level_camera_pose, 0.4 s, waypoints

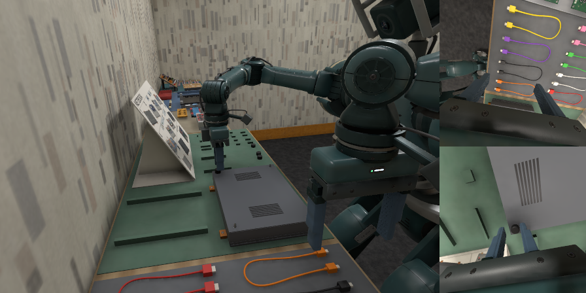R -19 339 716, 0 100 -1, 15 -1 -99, 30. L 161 248 289, 0 100 1, -99 0 -14, 90. Base. Camera 407, -2 37 93, 100 5 0
R495585429500600499515499401030 L540562322500600501401500486090 B500500500

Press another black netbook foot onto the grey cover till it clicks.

R515582453500600500556500417030
